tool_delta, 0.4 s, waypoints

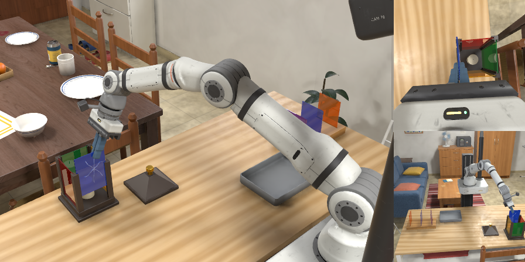R -297 886 1237, -34 90 -26, -62 0 79, 2. Base. Camera 1097, 0 55 84, 100 0 0

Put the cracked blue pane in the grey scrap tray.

R540496390501500500498 B500500500
